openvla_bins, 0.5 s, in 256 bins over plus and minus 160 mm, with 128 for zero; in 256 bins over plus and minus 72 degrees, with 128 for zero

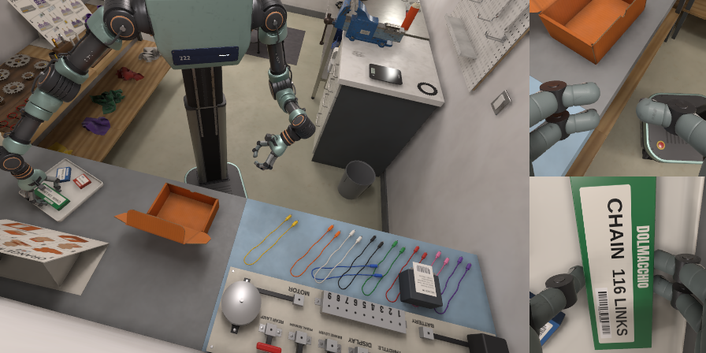R -889 78 1099, -2 60 80, -50 69 -53, 50, tips 0 -33 145, 12 34 147, -12 34 146. L -39 -62 1060, -77 52 36, -28 -79 54, 26, tips 0 22 129, 12 -21 131, -12 -21 131. Base. Camera 1914, 10 -55 -83

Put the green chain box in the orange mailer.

148 118 96 128 127 126 70 128 128 128 128 128 128 128 128 128 128 128 128 128 128 128 53 128 128 128 128 128 128 128 128 128 128 128 128
